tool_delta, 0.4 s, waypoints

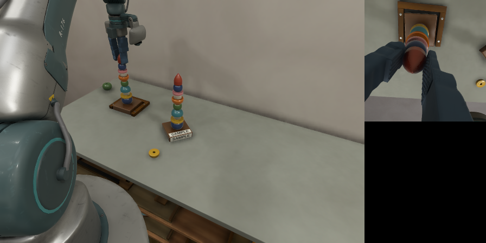R -237 329 856, 1 100 -1, 79 -1 -62, 29. Base. Camera 1352, 2 60 80, 100 -4 0

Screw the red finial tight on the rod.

R489495500501499600491 B500500500
